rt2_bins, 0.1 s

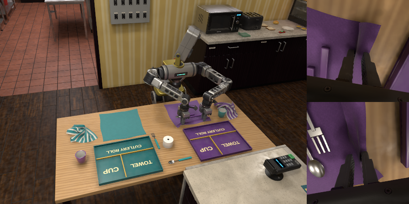R 485 -126 13, 1 0 -100, 100 -1 1, 15. L 489 50 13, 1 0 -100, 100 -1 1, 15. Base. Camera 1708 -798 1178, -77 27 -58, 30 95 4

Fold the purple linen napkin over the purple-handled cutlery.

0 128 128 128 128 128 128 232 128 128 127 128 128 128 233 128 128 128
